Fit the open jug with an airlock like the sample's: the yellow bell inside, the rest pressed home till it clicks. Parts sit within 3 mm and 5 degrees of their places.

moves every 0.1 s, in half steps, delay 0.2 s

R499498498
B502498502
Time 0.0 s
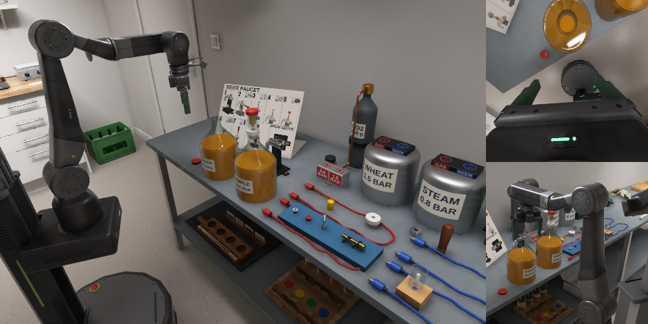C529 R439601541500600500525500403110e361526493

B507492506
R499500498 B514485513
B522477519
B529471525
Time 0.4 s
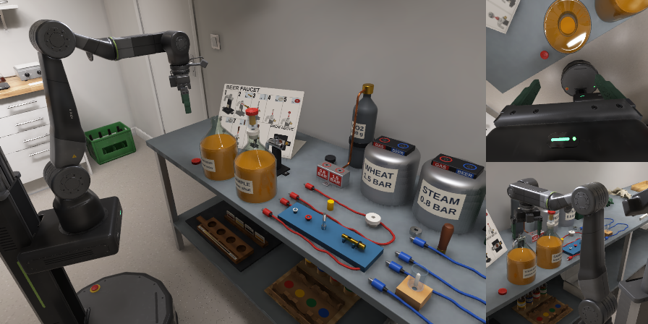C529 R440601541500600500526500403110e362526493

B534465530
B538461534
B542457536
B545455539
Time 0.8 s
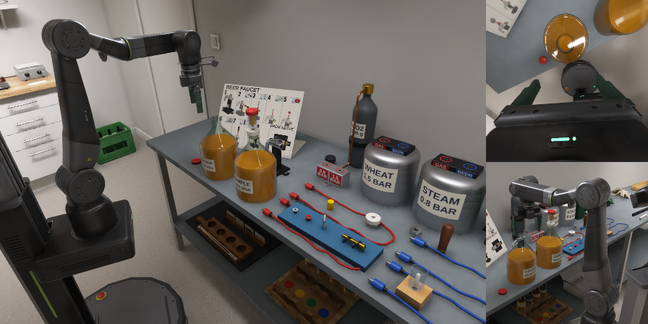C529 R451601540500600500534500406110e375526486

B546453541
B546453541
B545454539
B543457537
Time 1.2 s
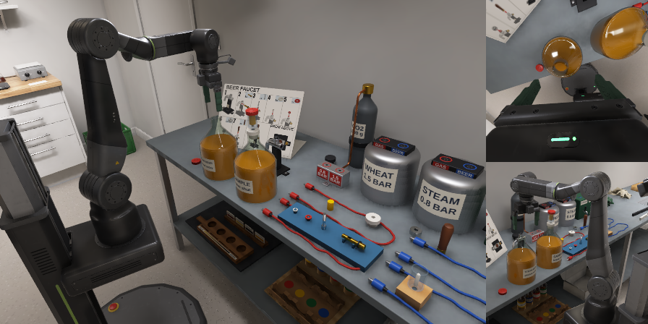C529 R467601540500600500545500411110e398526478

B540460535
B535464531
B529469526
B523476521
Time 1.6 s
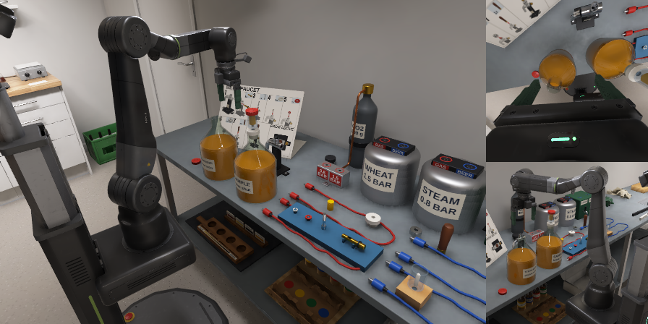C529 R480601542500600500554500416110e421526473

B517482516
B510489509
hold
hold
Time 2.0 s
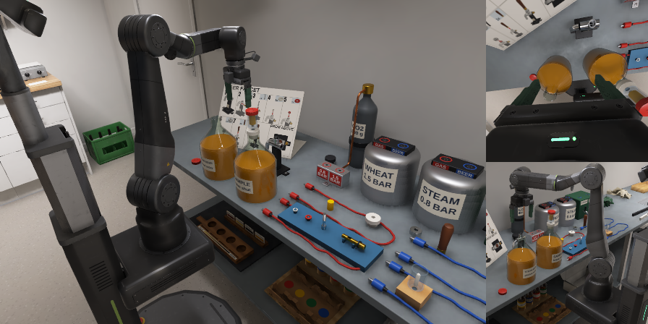C529 R489601544500600500560500420110e434526471

R515506484500500500492 B500500500
R538516464500500500483
R558524446
R569528435500500500475
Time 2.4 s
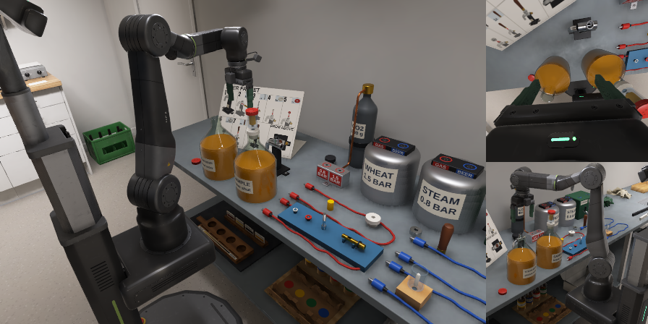C529 R492602542500600500560500420110e436526471

R575530428500502500500
R575532428
R575532428
R575532428499502498500
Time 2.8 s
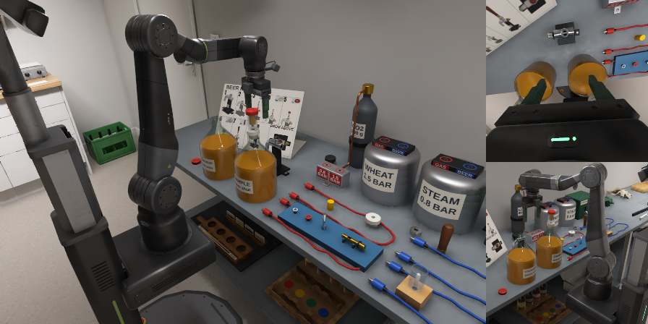C529 R507609527499600500560501420085e440526469

R575532428
R575530428499502498500
R576528430499502498500
R575526428
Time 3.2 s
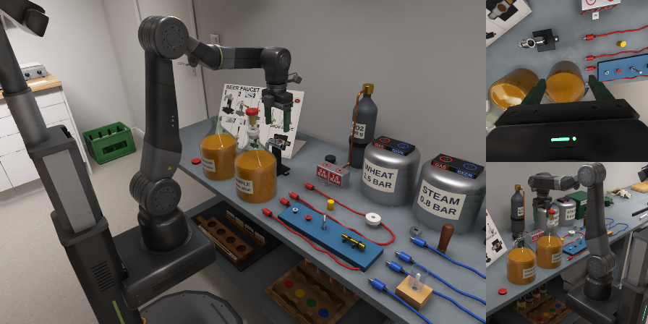C529 R522615513499600500559500419085e447527468

R575524428500502500500
R575524428500504500500
R574526429
R574528429499502498500
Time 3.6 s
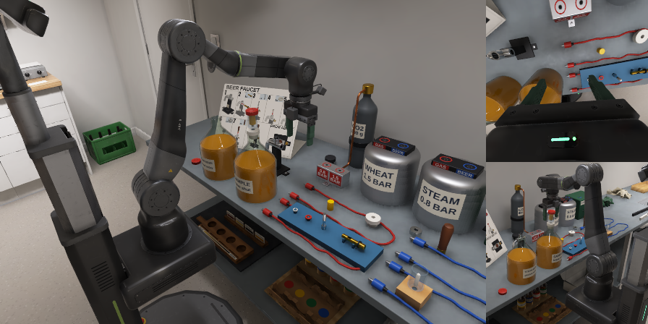C529 R542622496499600501557501418085e458530468

R574532431499502498500
R572536432499502498500
R571540432499502498500
R569544435499504498500
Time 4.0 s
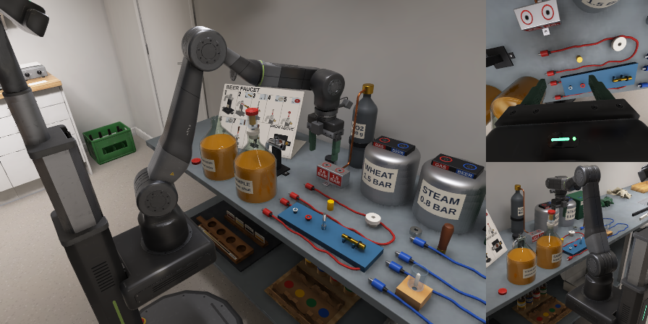C529 R559629480499600500556501417085e472535467

R566552436
R563556440
R562560442499502498500
R560566445
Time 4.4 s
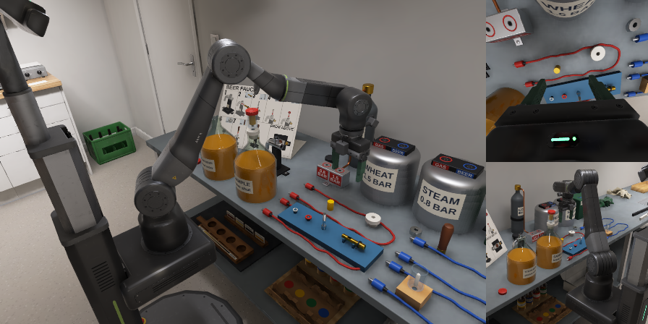C529 R572639467500600500554501416085e487544463

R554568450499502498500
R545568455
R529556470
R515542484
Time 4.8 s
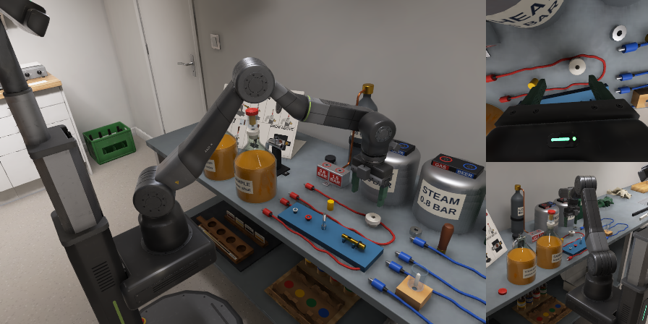C529 R586653454500600500553500415085e502556459

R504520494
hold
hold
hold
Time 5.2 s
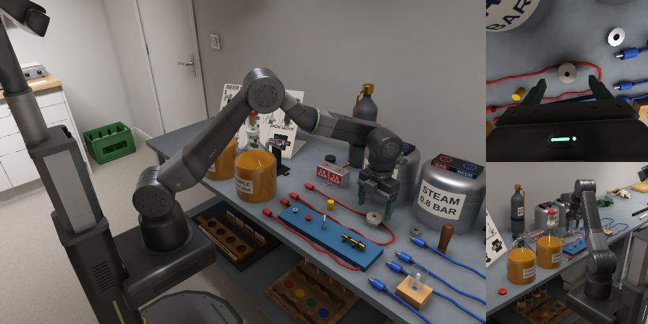C529 R591663450500600500553500415085e508563457

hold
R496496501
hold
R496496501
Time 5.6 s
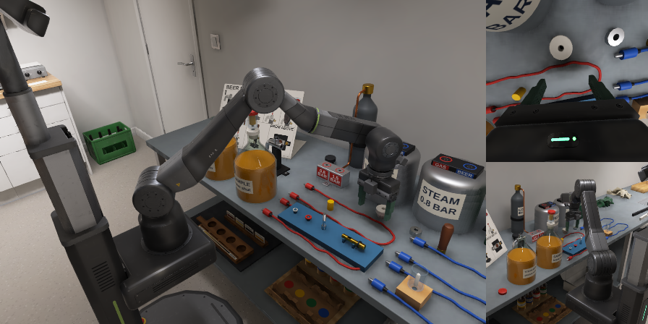C529 R591663450500600500553500415085e508562457

hold
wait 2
R508496510503494497495
R520494518505486492490
R524492519508478488500
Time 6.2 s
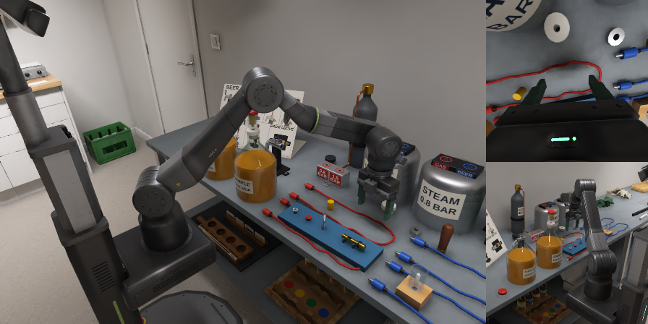C529 R591663450501600500554500416085e508562458

R522492519511474485485
R520494520515472484500
R520496520517470483500
R522496517518470485500
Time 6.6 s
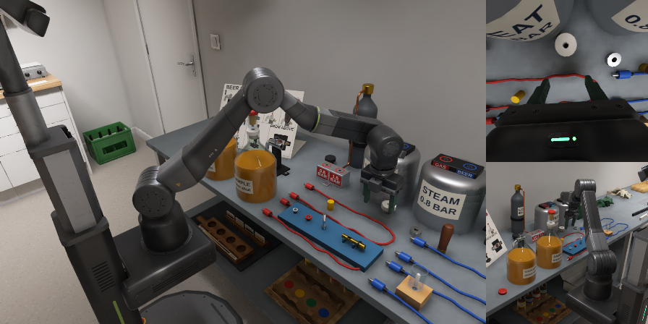C529 R596662455509599509568500426070e508562457

R520496518517470487500
R519498521517470487500
R517498523519470488500
R519498521519472488500
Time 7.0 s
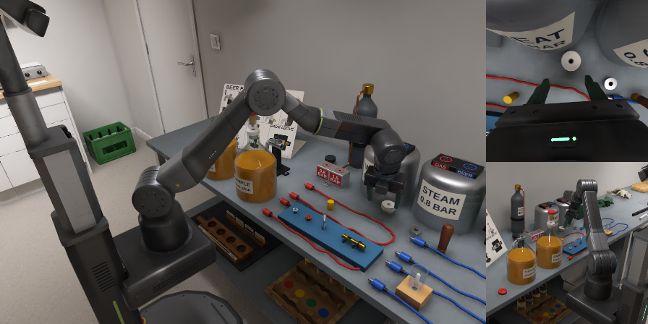C529 R601662459516596524583500444070e509563455

R518500519518474491500
R521502522513482495500
R521506522507490497500
R514502514
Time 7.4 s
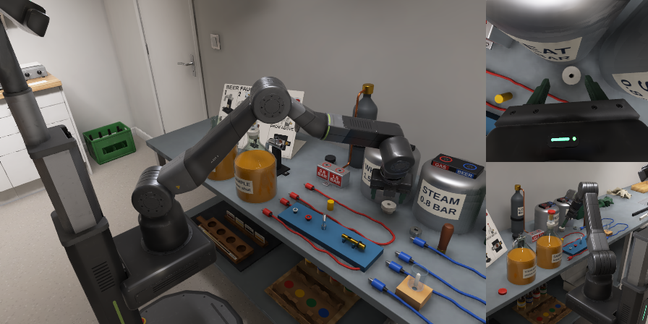C529 R606662463516590540593500462070e512567452

hold
hold
hold
R498520501
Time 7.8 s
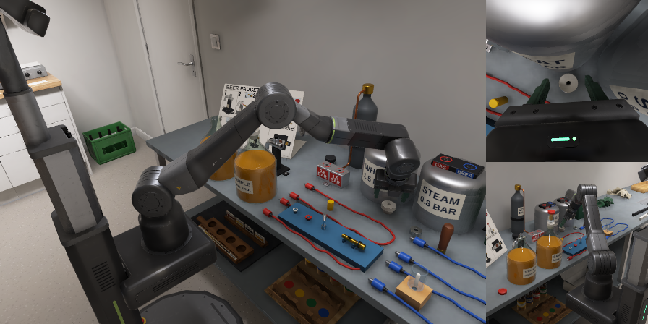C529 R609663466516589543594500465070e515571452

R498540501
R498546501
R500538500
R497522499
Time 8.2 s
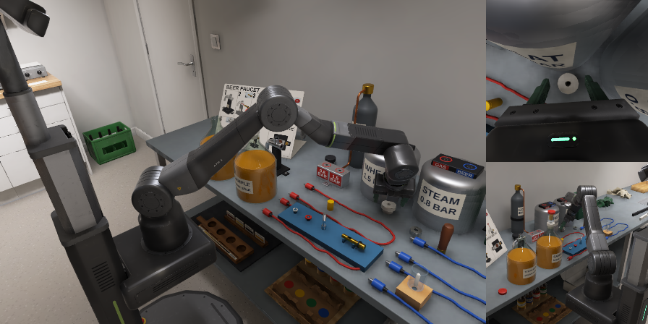C529 R609669466516589543594500465070e516573452

hold
hold
hold
R498498501500500500465
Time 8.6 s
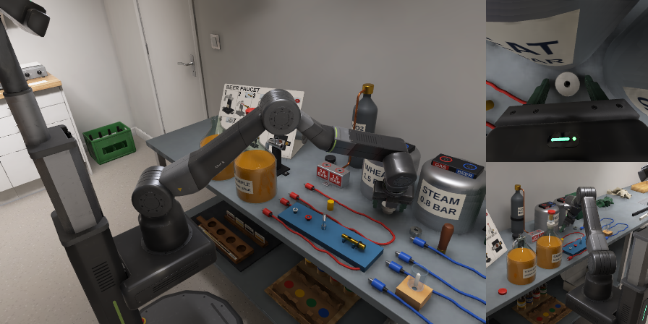C529 R609673466516589543594500465070e518576452

hold
hold
hold
hold
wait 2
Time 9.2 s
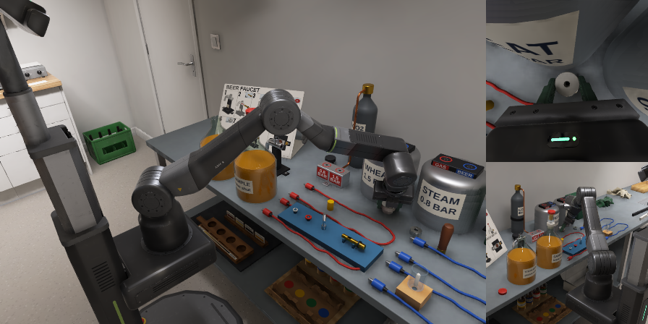C529 R609673466516589543594500465043e518576452

hold
R491472499
R480446497500500500490
R458424497
R442414499
